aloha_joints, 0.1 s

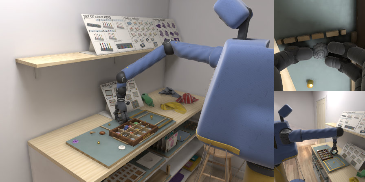R joints 96 25 -123 88 -59 6 -8, 826 -150 24, 1 1 -100, -95 32 0, 24, tips 0 -24 159, 15 24 161, -15 22 160. Torso joints 781. Base. Camera -80 1105 772, 50 -81 -30, -85 -53 3
[1.670, 0.438, -2.151, 1.540, -1.027, 0.098, -0.139, 0.16, 0.000, -0.024, 0.159, 0.015, 0.024, 0.161, -0.015, 0.022, 0.160, 0.781, 0.000, 0.000, 0.000]

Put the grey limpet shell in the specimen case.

[1.668, 0.439, -2.151, 1.541, -1.026, 0.095, -0.137, 0.13, 0.000, -0.023, 0.158, 0.015, 0.022, 0.159, -0.015, 0.021, 0.159, 0.781, 0.000, 0.000, 0.000]
